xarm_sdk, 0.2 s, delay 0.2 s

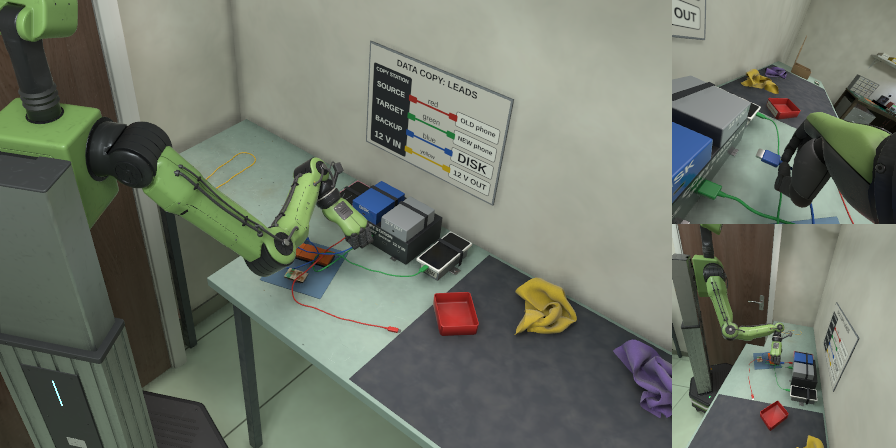R 377 -550 85, 10 -19 -98, -55 -83 11, 0, tips 17 37 106, 19 52 108, 7 44 71, -10 41 63. Base. Camera -965 -794 1305, 74 17 -65, 23 -97 1
arm.set_servo_cartesian([376.9, -550.3, 85.3, 173.8, -10.8, -32.5])
arm.set_gripper_position(0)
arm.move_thumb(17.3, 37.0, 106.3)
arm.move_index(19.1, 51.6, 107.6)
arm.move_middle(6.7, 43.8, 70.8)
arm.move_ring(-10.2, 40.9, 62.7)
base.move(0.0, 0.0, 0.0)

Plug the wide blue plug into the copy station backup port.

arm.set_servo_cartesian([386.6, -568.0, 34.0, 177.0, -6.5, -34.7])
arm.set_gripper_position(3)
arm.move_thumb(17.5, 40.7, 104.1)
arm.move_index(19.9, 47.7, 105.4)
arm.move_middle(6.6, 43.7, 71.1)
arm.move_ring(-10.2, 40.9, 62.6)
